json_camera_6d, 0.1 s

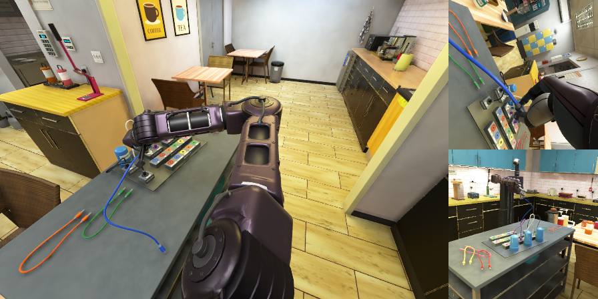R -270 3 594, 1 40 92, -94 -30 14, 2, tips 12 29 104, 14 49 105, 6 38 52, -8 36 47, -18 35 43. Base. Head -78 37. Camera 683, 0 -80 -60
{"arm": {"position": [-0.270, 0.003, 0.594], "rotation": [-0.331, 0.867, -0.373, -0.944, -0.300, 0.139], "gripper": 0.002, "thumb": [0.012, 0.029, 0.104], "index": [0.014, 0.049, 0.105], "middle": [0.006, 0.038, 0.052], "ring": [-0.008, 0.036, 0.047], "little": [-0.018, 0.035, 0.043]}, "base": [0.000, 0.000, 0.000], "head": [-1.365, 0.647]}

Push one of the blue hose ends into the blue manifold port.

{"arm": {"position": [-0.280, 0.011, 0.584], "rotation": [-0.363, 0.781, -0.508, -0.932, -0.318, 0.176], "gripper": 0.000, "thumb": [0.016, 0.049, 0.096], "index": [0.017, 0.029, 0.096], "middle": [0.006, 0.038, 0.052], "ring": [-0.009, 0.036, 0.048], "little": [-0.018, 0.035, 0.043]}, "base": [0.000, 0.000, 0.000], "head": [-1.365, 0.647]}
